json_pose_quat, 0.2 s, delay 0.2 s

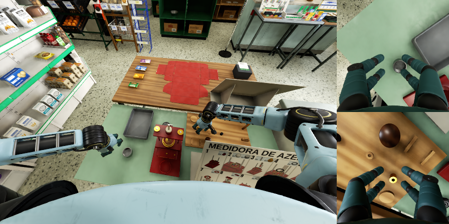R 430 -220 50, 0 0 -100, -42 91 0, 36, tips 19 -26 131, 19 26 131, -19 26 131, -19 -26 131. L 308 293 130, 15 15 -98, 71 -71 0, 36, tips 19 26 131, 19 -26 131, -19 -26 131, -19 26 131. Base. Camera 123 -1 730, 55 -1 -84, -2 -100 0
{"right": {"position": [0.430, -0.220, 0.050], "rotation": [0.002, 0.217, -0.976, -0.001], "gripper": 0.036, "thumb": [0.019, -0.026, 0.131], "index": [0.019, 0.026, 0.131], "middle": [-0.019, 0.026, 0.131], "ring": [-0.019, -0.026, 0.131]}, "left": {"position": [0.308, 0.293, 0.130], "rotation": [0.041, -0.919, -0.380, -0.096], "gripper": 0.036, "thumb": [0.019, 0.026, 0.131], "index": [0.019, -0.026, 0.131], "middle": [-0.019, -0.026, 0.131], "ring": [-0.019, 0.026, 0.131]}, "base": [0.000, 0.000, 0.000]}

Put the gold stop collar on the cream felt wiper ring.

{"right": {"position": [0.430, -0.219, 0.026], "gripper": 0.033, "thumb": [0.019, -0.025, 0.132], "index": [0.019, 0.025, 0.131], "middle": [-0.019, 0.025, 0.131], "ring": [-0.019, -0.025, 0.131]}, "left": {"index": [0.019, -0.025, 0.131]}}
